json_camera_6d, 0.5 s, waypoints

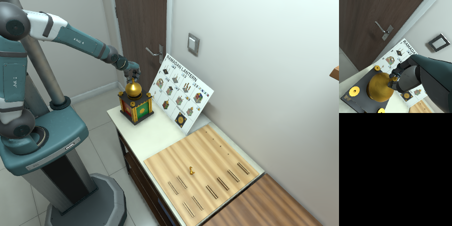R -192 -174 1088, -3 68 74, 69 -52 50, 7, tips 15 33 124, 23 55 126, 7 56 125. Base. Camera 943, 3 -68 -73
{"arm": {"position": [-0.192, -0.174, 1.088], "rotation": [-0.725, -0.520, 0.452, 0.689, -0.521, 0.505], "gripper": 0.007, "thumb": [0.015, 0.033, 0.124], "index": [0.023, 0.055, 0.126], "middle": [0.007, 0.056, 0.125]}, "base": [0.000, 0.000, 0.000]}

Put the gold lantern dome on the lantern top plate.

{"arm": {"position": [-0.194, -0.167, 1.096], "rotation": [-0.743, -0.494, 0.452, 0.669, -0.557, 0.492], "gripper": 0.000, "thumb": [0.016, 0.048, 0.119], "index": [0.021, 0.046, 0.122], "middle": [0.006, 0.050, 0.122]}, "base": [0.000, 0.000, 0.000]}
